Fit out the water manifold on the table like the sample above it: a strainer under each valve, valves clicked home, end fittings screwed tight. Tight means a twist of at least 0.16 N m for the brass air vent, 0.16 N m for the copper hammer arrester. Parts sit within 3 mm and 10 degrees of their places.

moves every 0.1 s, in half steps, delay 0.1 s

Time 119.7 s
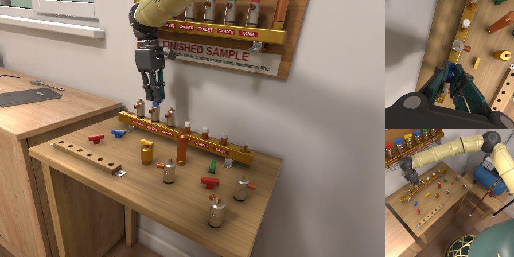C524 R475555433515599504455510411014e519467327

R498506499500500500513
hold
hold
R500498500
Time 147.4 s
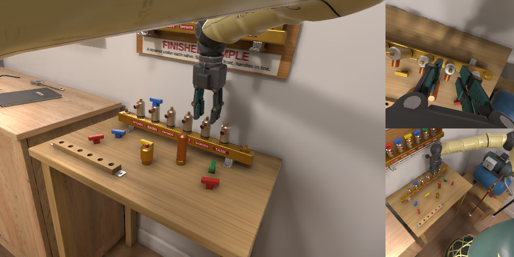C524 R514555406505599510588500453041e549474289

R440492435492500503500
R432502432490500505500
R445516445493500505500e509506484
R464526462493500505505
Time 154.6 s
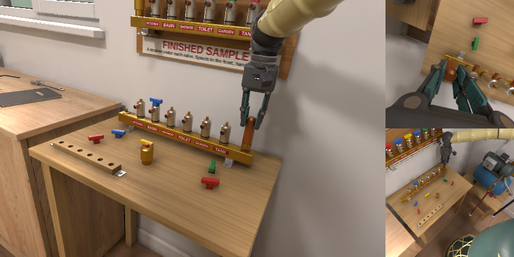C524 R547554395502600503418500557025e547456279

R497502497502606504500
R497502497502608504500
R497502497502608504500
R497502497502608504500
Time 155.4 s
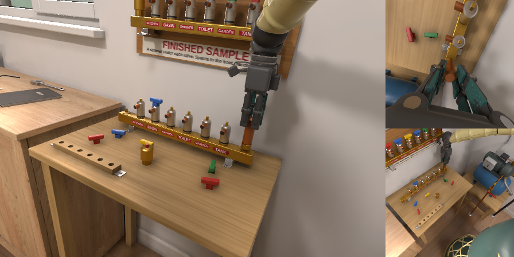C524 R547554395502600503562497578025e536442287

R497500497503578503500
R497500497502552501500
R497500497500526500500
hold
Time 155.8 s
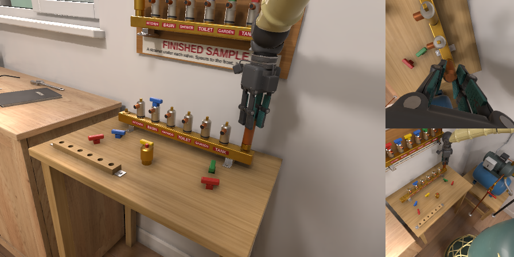C524 R547554395502600503592497538025e532438289

hold
R498502496500500500515
R498502496500500500513
hold
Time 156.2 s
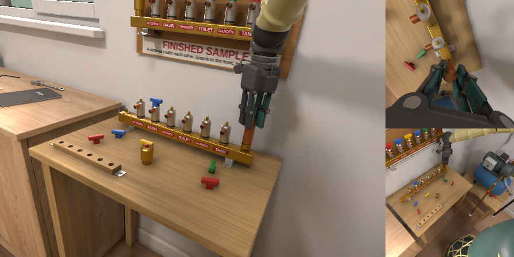C524 R547555395502600503593497537029e532438289

hold
R499500502500498500500
R497500500498474499500
R498500499498442499500
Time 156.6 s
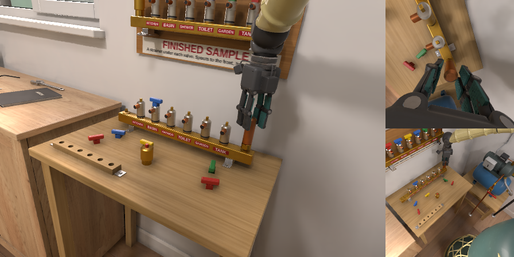C524 R547555395502600503592497540038e533438289

R500500500498416499500
R502500501498402499500e530530481
R500500500497394497500
R499498502498392496500
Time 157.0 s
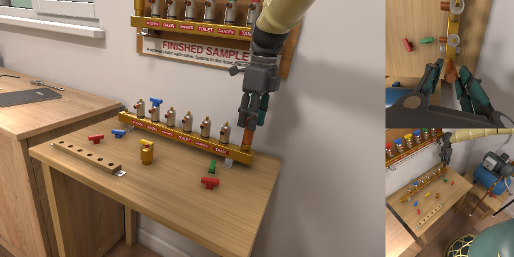C524 R547555395501600503547497588038e539445285

R499500502500392497500
R500500500498394499500
R500502500497394497500
R499500502498396496500
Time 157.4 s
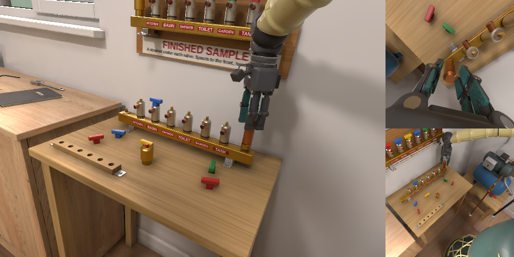C524 R547555395501600503467498594038e545453281

R497500500500398497500
R498500499498398499500
R500502500497398497500
R500500503498398496500
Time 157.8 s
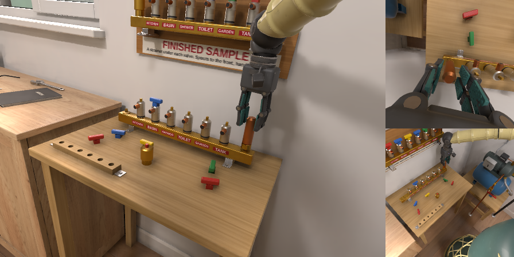C524 R547555395502600503406501533038e549460278

R498500499497398497500
R498498499498398499500
R500500500498398499500
R499500502498398496500
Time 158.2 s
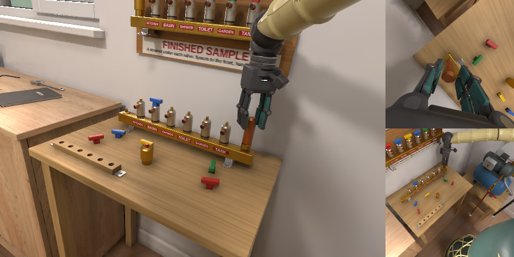C524 R547555394501600503406502465038e552466277

R499500502498398496500
R498500499497398497500
R500500500497398497500
R500500500497396497500
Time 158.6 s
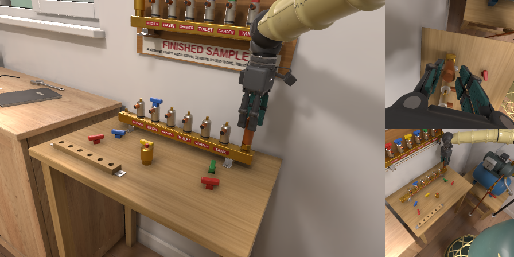C524 R547555394502600503468504405038e554470276

R499500502498398499500
R499500502498398499500
R500500500498400496500e511534493
R500500500498418496500
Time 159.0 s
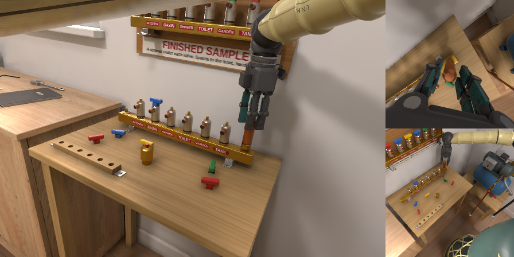C524 R547555395501600503536502407038e556476274

R500500500498442499500
R497500500500468500500
R497500500500490500500
hold
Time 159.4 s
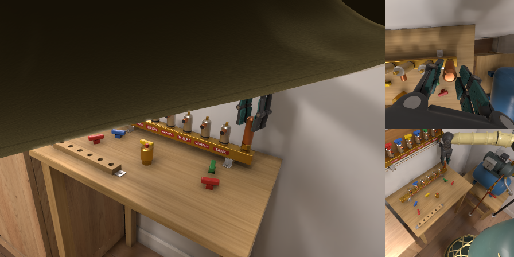C524 R547555395501600503568502426038e556478274

R499498502500502500480
hold
hold
hold
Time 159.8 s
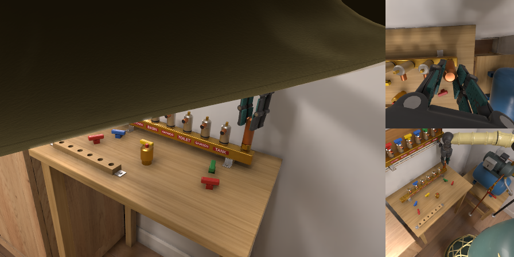C524 R547555395502600503567501426027e556478274

R500500500500504500500
R500500500500532500500
R500500500502564501500
R500500500502584501500e492474503
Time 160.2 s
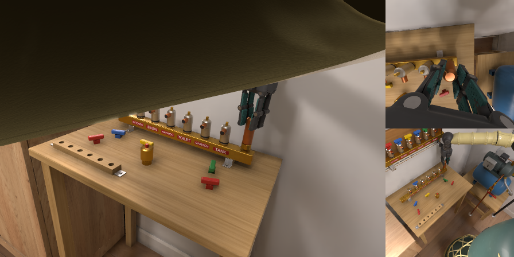C524 R547555395502600503547502412026e556476275

R500500500503596503500
R498500499505602504500
R500500497505602504500
R500500497503602503500
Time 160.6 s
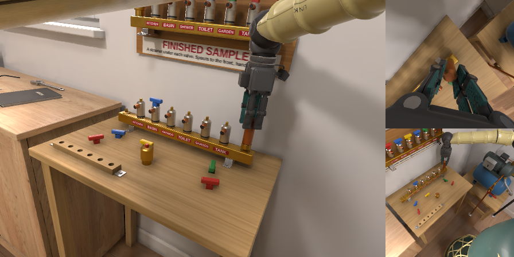C524 R547555395502600503473503404027e554471276

R500500497503604503500
R500500497503604503500
R498500496503602503500
R498500496502602501500
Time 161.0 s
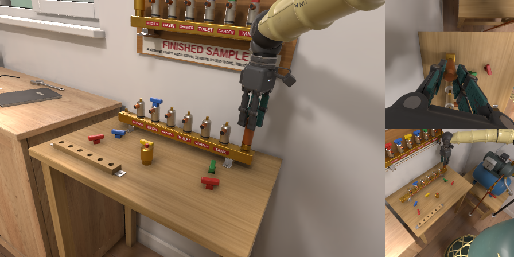C524 R547555395501600503417503444026e552466277

R498500496502602501500
R497500495500602503500
R497500495500602503500
R497500495500602503500
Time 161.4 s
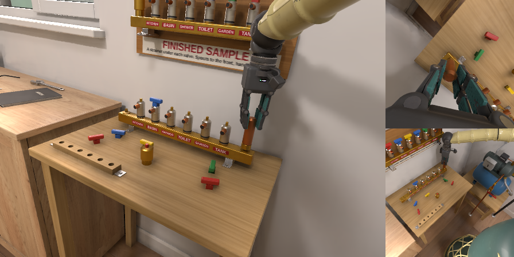C524 R547555395502600504402501519026e549461278

R497500495502602504500
R495500496502604504500
R495500496502604504500
R497498497502602504500
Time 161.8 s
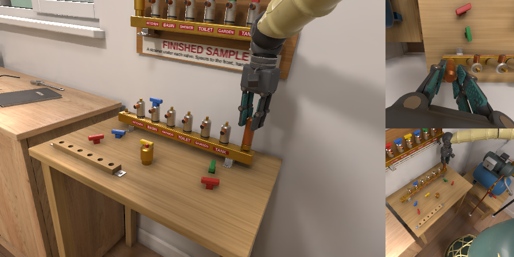C524 R547555395502600504445498583026e546454280

R497498497500604506500
R497498497502606504500
R497498497502608504500
R497498497503608503500e469458518
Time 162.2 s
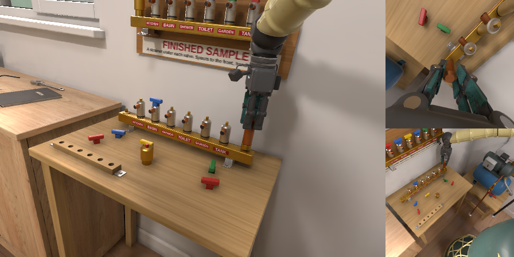C524 R547555395502600503522497597026e541447284

R495498496503608503500
R497498497503602503500e455450525
R497498497503580503500
R497498497502554501500
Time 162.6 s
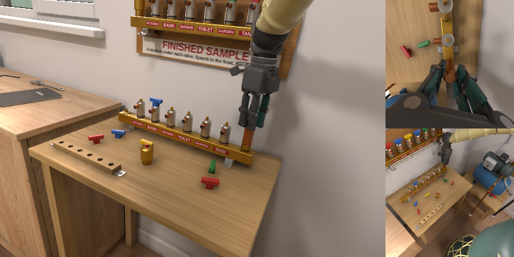C524 R547555395501600503585497553026e533438289

R497498497500526500500
hold
hold
R497498497500500500514
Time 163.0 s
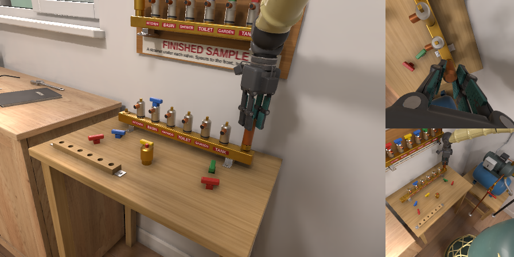C524 R547555395502600503593497537026e531437290

R497498497500500500512
hold
hold
R500500500500490500500
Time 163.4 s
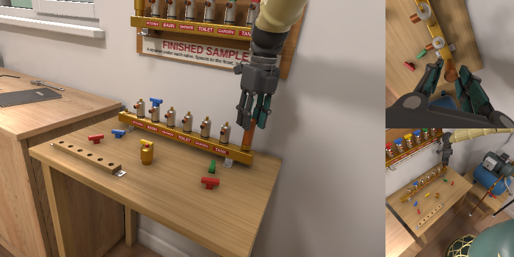C524 R547555395502600503593497537038e531437290

R500500500498460499500
R498500499498430499500
R498500499498410499500
R500500500498398496500
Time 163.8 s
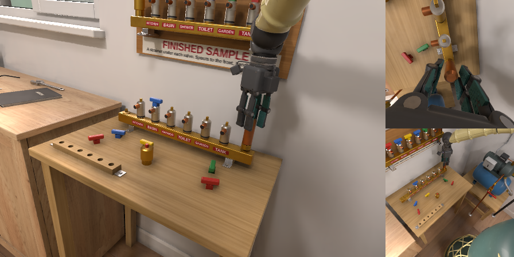C524 R546555394501600503573497569038e536442286

R499500502498394496500
R499500502497392497500
R500502500498392499500
R500500500498394499500
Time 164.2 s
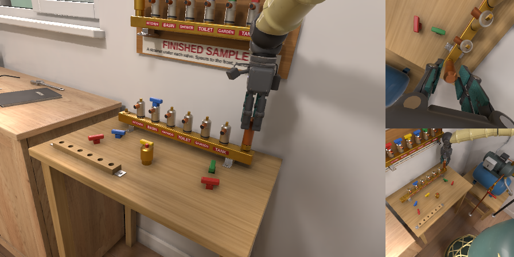C524 R547555395502600503499497600038e543450282

R500500500498396496500
R499500502498396496500
R497500500497398497500
R500500500498398499500
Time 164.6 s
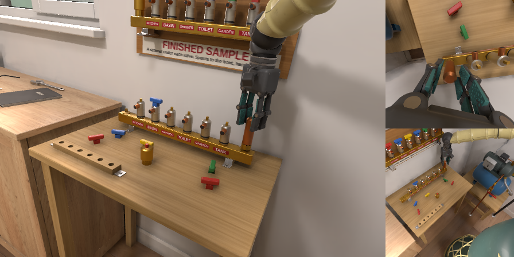C524 R547555395502600503421500561038e548457279

R500500500498398499500
R500500500497398497500
R497500500498398496500
R499500502500398497500
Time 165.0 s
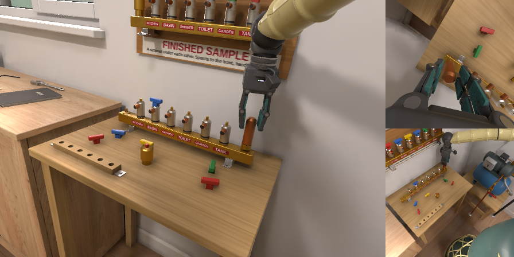C524 R547555395502600503400502496038e551463277

R500500500498398499500
R500500500497398497500
R497500500497398497500
R497500500497398497500
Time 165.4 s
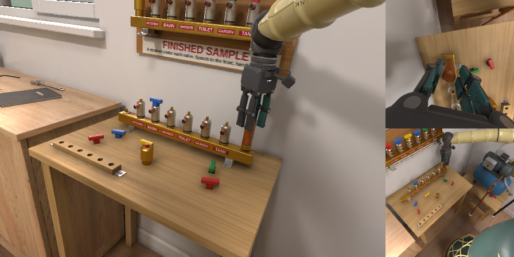C524 R547555395502600503440503420038e553469276

R500500500498396496500
R500500500500396497500
R499500502498398499500e510528495
R499500502497398497500e510534498
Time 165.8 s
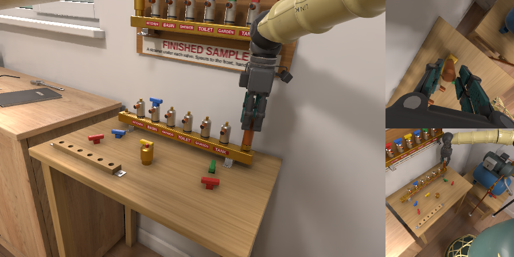C524 R546555395501600504515503401038e555474275

R500502500497408497500
R500500500498428499500
R498498499500452497500
R498500499500478497500
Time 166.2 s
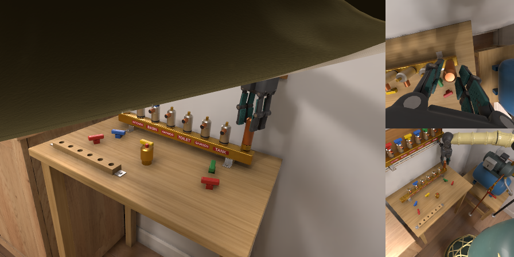C524 R547555394502600503566501424038e556478274

R499500502
hold
R499498502500500500480
hold
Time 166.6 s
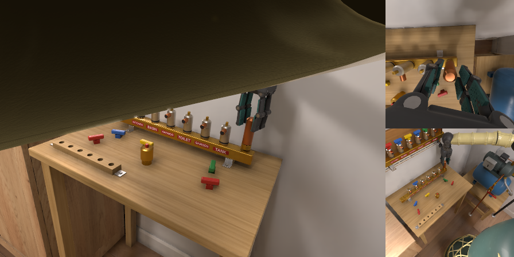C524 R547555395502600503567501426033e556477274

hold
hold
R498500499502514501500
R498500499502546501500
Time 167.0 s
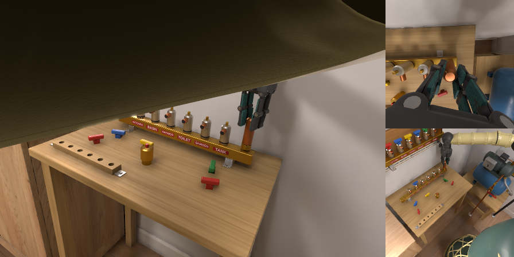C524 R547555395502600503564501423026e556477274

R498500499500574503500e493480505
R500500500502590504500
R498500499503600503500
R498500499505604504500
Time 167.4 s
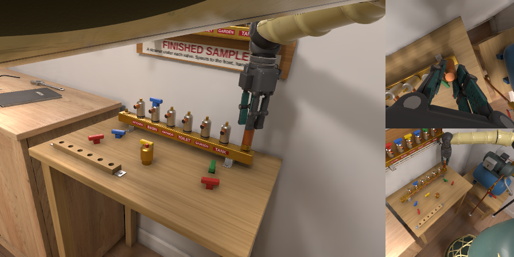C524 R547555395502600502514502401026e554473276

R500500497505604504500
R500500497505604504500
R500500497503604503500
R498500496502604501500
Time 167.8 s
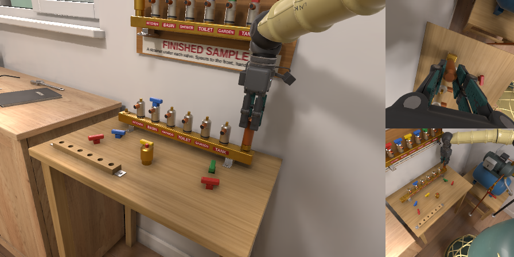C524 R547555395501600503439503421026e553469277

R498500496502602501500
R498500496503602503500
R497500495503604503500
R497500495500604503500e485468508
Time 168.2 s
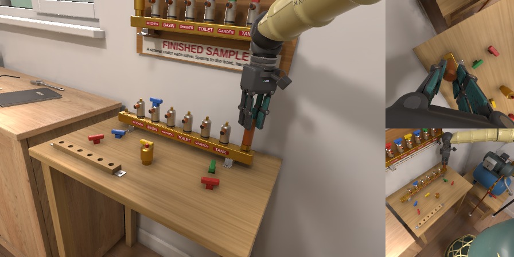C524 R547555395502600504400502497026e551463277

R497500495500604503500
R497500495500604503500
R497500495500604506500
R495500496500604506500
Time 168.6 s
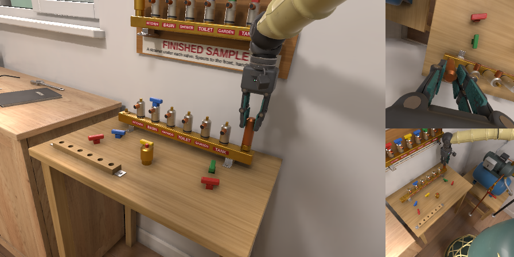C524 R547555395503600504421500562026e547457280

R495500496502602504500
R495498496502604504500
R495498496502608504500
R495498496502608504500e472460518
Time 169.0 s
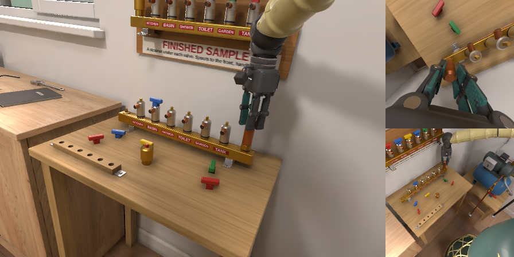C524 R547555395502600503490497599026e542450283

R495498496502608504500
R495498496502608504500
R495498496503608503500e462458523
R497498497503594503500e454454526
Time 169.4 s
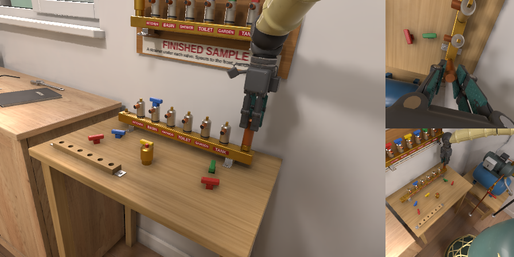C524 R547555395502600503573497568026e535441288

R497498497502572501500
R497498497500544500500
R497498497500518500500
hold
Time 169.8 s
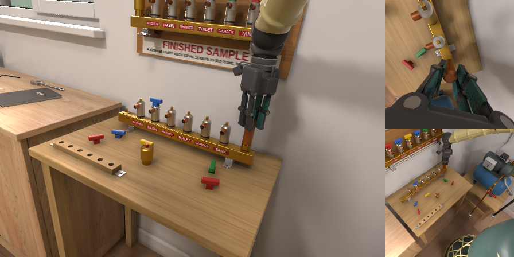C524 R547556395502600503593497538026e530436291

hold
R497498497500500500515
R497498497500500500512
hold
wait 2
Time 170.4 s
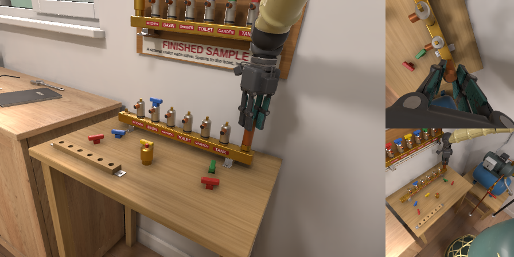C524 R547556395502600503593497537027e530436291

hold
hold
hold
R500498500500492500500
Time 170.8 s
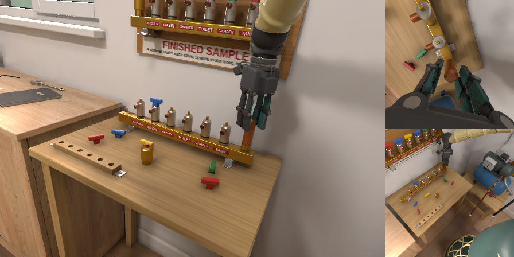C524 R547555395502600503593497537038e530436291

R500498500500464500500
R500500500498434499500
R500502500497412497500
R499502502498398496500
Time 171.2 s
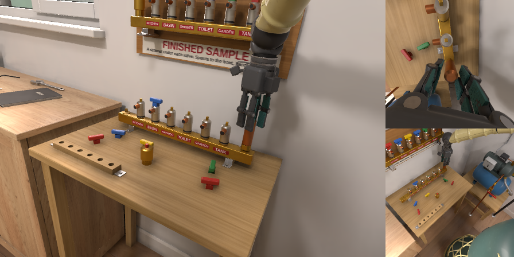C524 R547555395502600503567497574038e535441288

R500500500500394497500
R498500499498394499500
R500500500497394497500
R500500500497392497500
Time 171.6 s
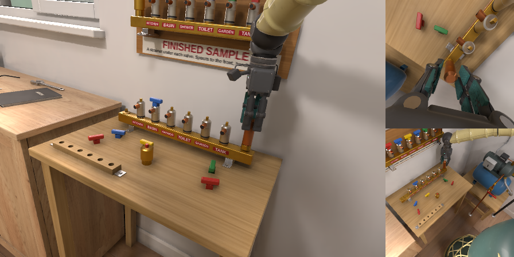C524 R547555395502600503481498598038e542449283

R497500500498394499500
R500500500500398497500
R500502500498398496500
R499500502497398497500
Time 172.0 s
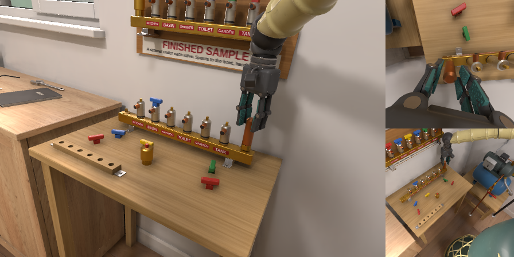C524 R547555395502600503422500562038e547457280

R497500500497398497500
R500500500498398499500
R500500500498398499500
R499500502500398497500
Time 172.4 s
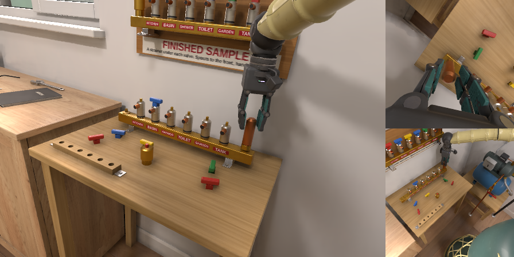C524 R547555395501600503401502488038e550463278

R497500500498398496500
R498500499497398497500
R500500500497398497500
R500502500497398497500
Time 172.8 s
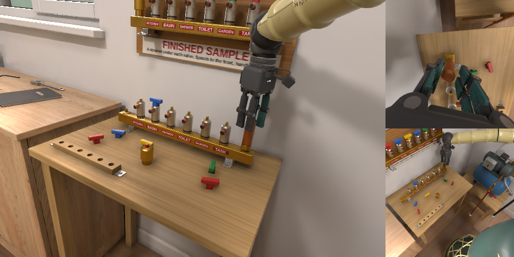C524 R547555394502600503447503416038e553468276

R499500502498398499500
R499500502498398499500
R500500500498398496500
R500500500498398496500e511530493
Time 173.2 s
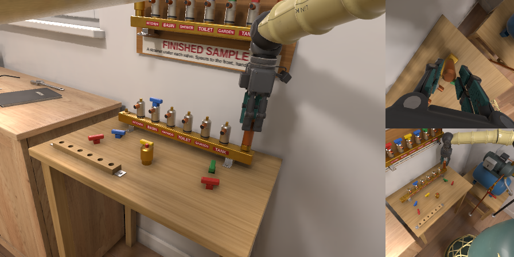C524 R547555395502600503513503401038e554473275

R497498500497406497500
R500500500498424499500
R499500502498448499500
R498500499500476500500
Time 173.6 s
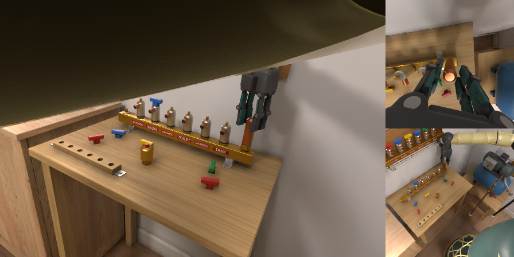C524 R547555395501600503565501424038e556477275

R500500500500494500500
R500500500
R499500502500500500480
hold
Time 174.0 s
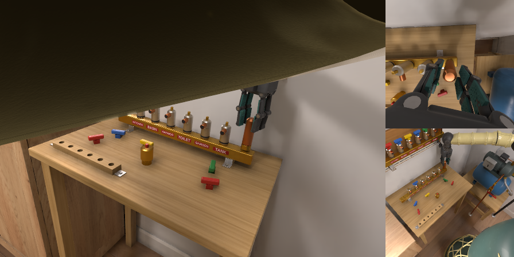C524 R547555395501600503568501426030e556477275

hold
hold
R498498499500514500500
R498498499500542500500
